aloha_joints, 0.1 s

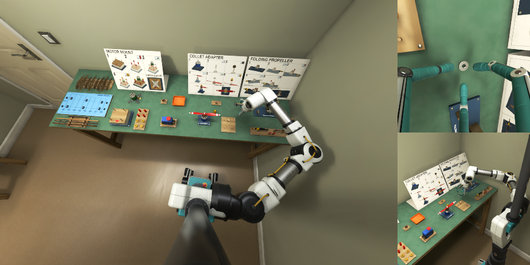R joints 89 50 -82 90 -110 77 -111, 684 -235 46, 39 -2 -92, 81 -46 36, 40, tips 0 -27 200, 22 13 200, -23 13 199. Torso joints 304. Base. Camera 95 1 943, 35 7 -93, 17 -98 -1
[1.551, 0.870, -1.427, 1.571, -1.916, 1.351, -1.940, 0.23, 0.000, -0.027, 0.200, 0.022, 0.013, 0.200, -0.023, 0.013, 0.199, 0.304, 0.000, 0.000, 0.000]

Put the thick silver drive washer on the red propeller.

[1.564, 0.748, -1.427, 1.305, -1.775, 1.473, -2.104, 0.23, 0.000, -0.027, 0.200, 0.022, 0.012, 0.200, -0.023, 0.013, 0.199, 0.304, 0.000, 0.000, 0.000]
